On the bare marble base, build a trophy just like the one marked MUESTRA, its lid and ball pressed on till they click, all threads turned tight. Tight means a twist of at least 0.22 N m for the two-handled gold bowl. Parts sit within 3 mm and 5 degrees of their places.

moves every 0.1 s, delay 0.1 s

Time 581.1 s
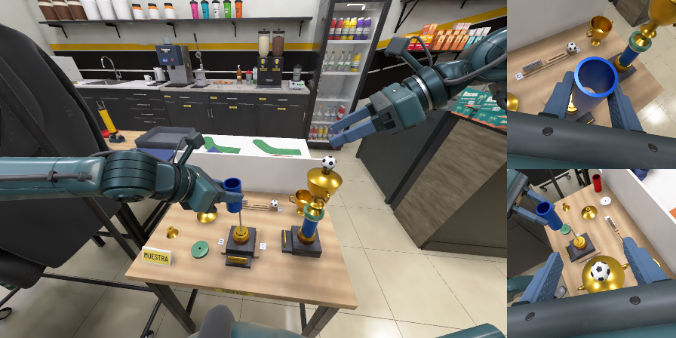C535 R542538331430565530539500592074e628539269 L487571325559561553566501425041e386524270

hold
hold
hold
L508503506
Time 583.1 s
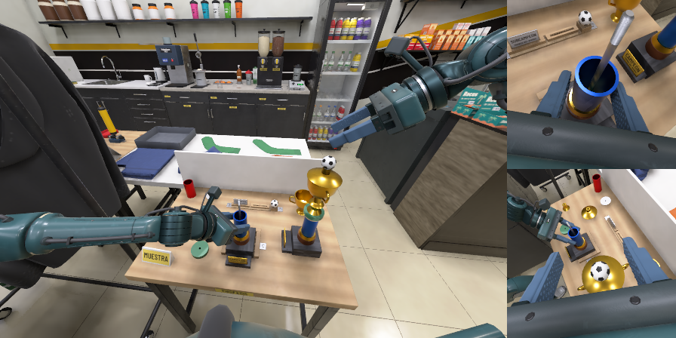C535 R542538331430565530539500592074e628539269 L490610332557561555569501428054e392553278

hold
hold
L494492494
L486484488500500501503
L475482483500499502500
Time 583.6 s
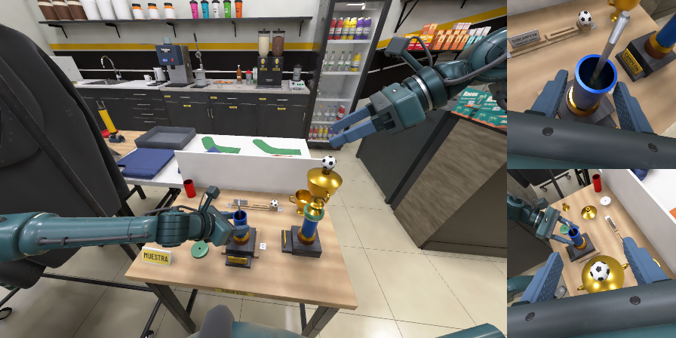C535 R542538331430565530539500592074e627539269 L487606330556561555569501428060e389551275

L467488485499496503504
L463501503497489503500
L463512526496482502500
L464518541496478501500
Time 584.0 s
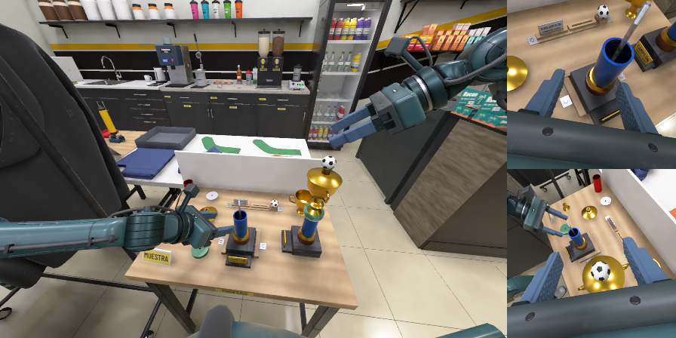C535 R542538331430565530539500592074e628540269 L475605329548564559577502436064e383547269

L466518546496476501505
L470517548497476501500
L475518550497477500500
L482519551498479500500
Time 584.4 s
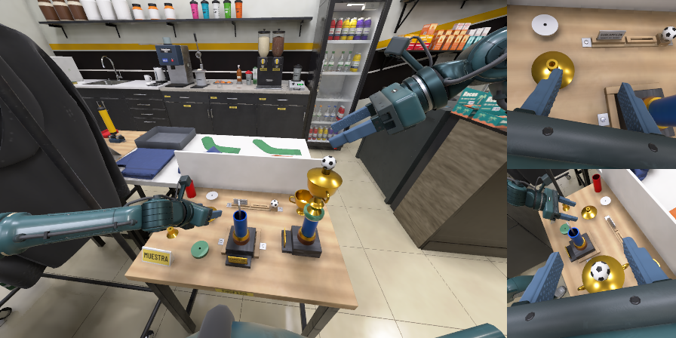C535 R542538331430565530539500592074e628539269 L461612348526568569594500465069e386551272

L487519552499481501506
L489520552500483501500
L489519552500486501503
L489521547499490501500
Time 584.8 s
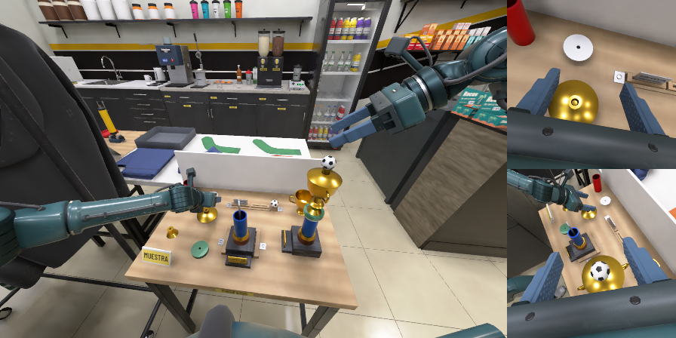C535 R542538331430565530539500592074e628539269 L454621373505570572600500493078e401558284

L490521541499494501500
L494520528
L498516517
L500510507
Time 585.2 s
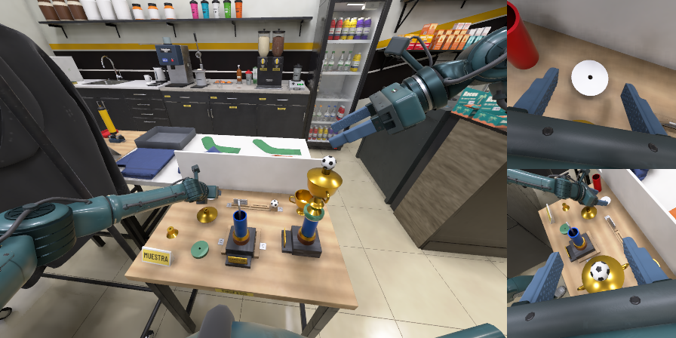C535 R542538331430565530539500592074e627539269 L451629385500571571600501499078e411561288

hold
hold
hold
L501505503
L501510506
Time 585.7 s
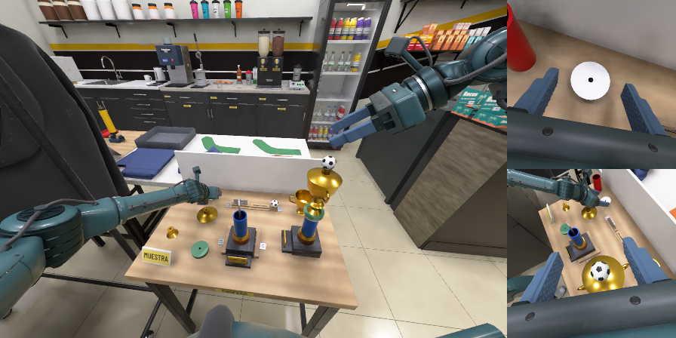C535 R542538331430565530539500592074e628539269 L451630386501570571600501498078e413563289

L501512507
L500510506
L500508505
L499507504
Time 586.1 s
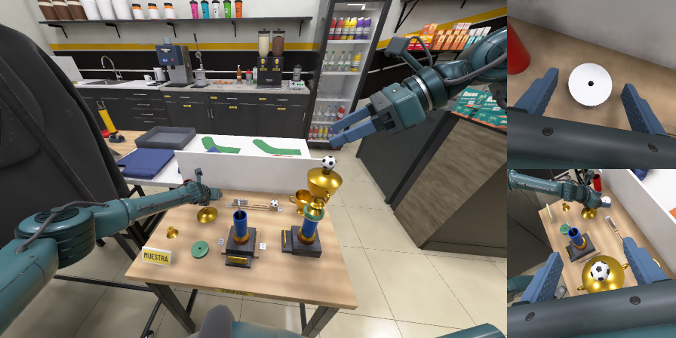C535 R542538331430565530539500592074e628539269 L451635388501570571600501498078e418566289

L500505502
L500502501
hold
L500500500501500500465
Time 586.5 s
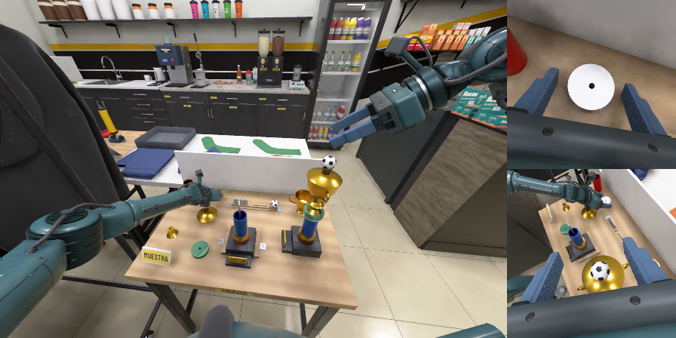C535 R542538331430565530539500592074e628539269 L451637390500570571600501498078e420567290

hold
L500500500500500500500
hold
hold
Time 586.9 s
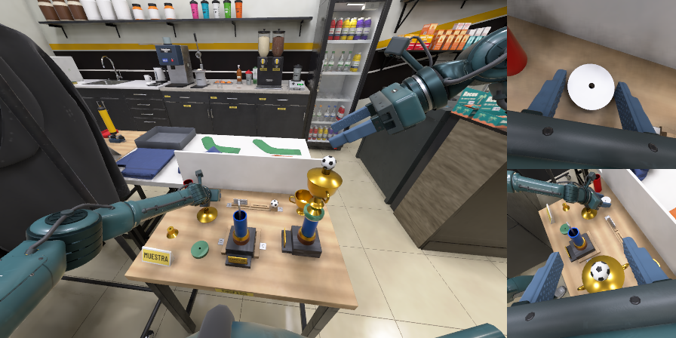C535 R542538331430565530539500592074e628539269 L451637389501570571600501498055e420567290

hold
hold
hold
L501489499
L503478496500501500500
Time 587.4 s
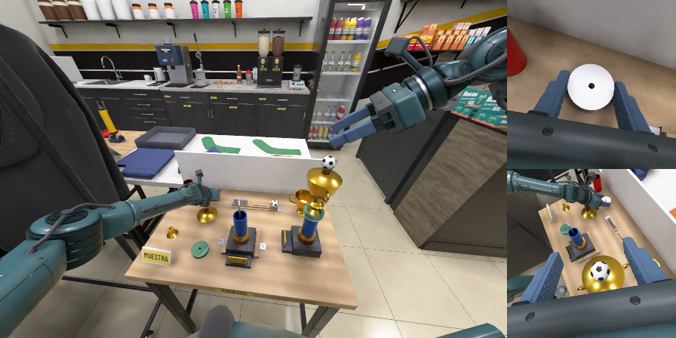C535 R542538331430565530539500592074e628539269 L451635389501570571600501498053e419566290

L509469489500505500500
L518466480500509500500
L525465473500513500500
L529466468499515500500
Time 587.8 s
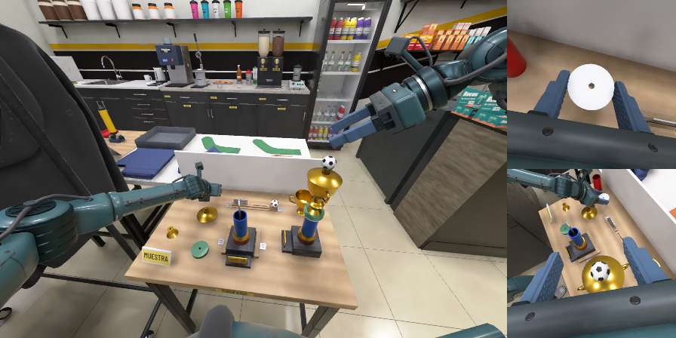C535 R542538331430565530539500592074e628539269 L458621382509570571599501487053e409558288

L530467465499515500500
L531467465500516500500
L531467465500516500500
L531467465499516500500
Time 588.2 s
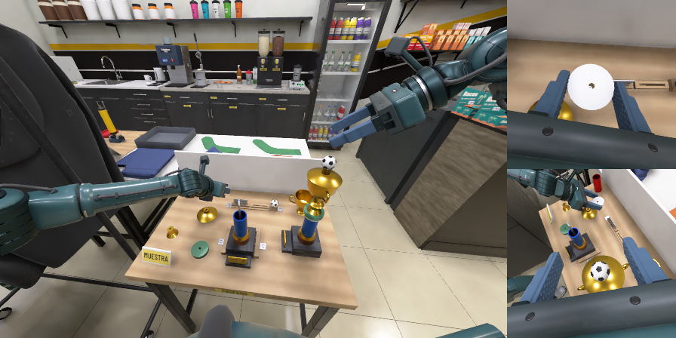C535 R542538331430565530539500592074e628540269 L469609369522570568595501468053e403552286

L531467465499516500500
L530466465500516500500
L531466464500515500500
L530466464500515500500
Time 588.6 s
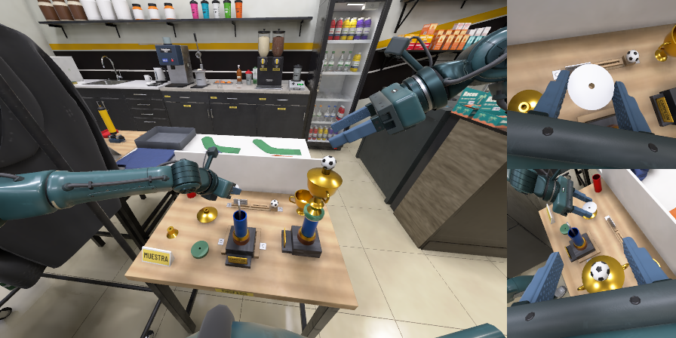C535 R542538331430565530539500592074e628540269 L482595355537570561585502448053e399543284

L529468466499515500500
L527471469499514500500e502477499
L521478476500511500500
L513485484500507500500
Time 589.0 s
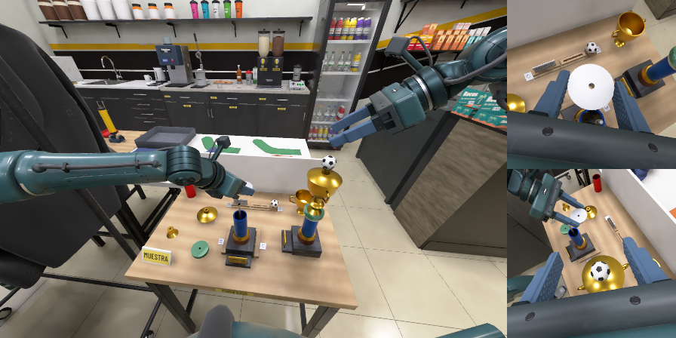C535 R542538331430565530539500592074e628539269 L494582341548570553573501432053e399533283

L506493492
L502498498
hold
hold
L492500493
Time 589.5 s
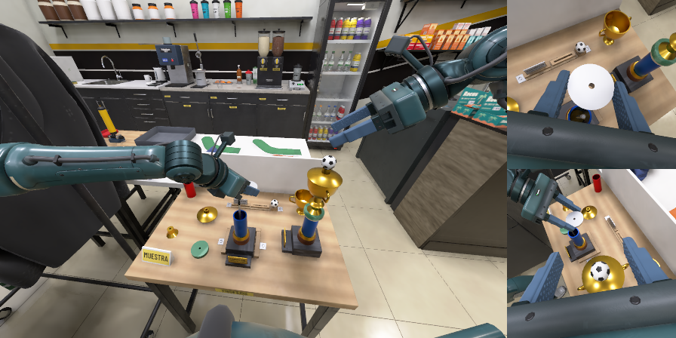C535 R542538331430565530539500592074e627539269 L496579338550570550570501429053e400530283

L485501486
L484503485
L488505488
L494507494
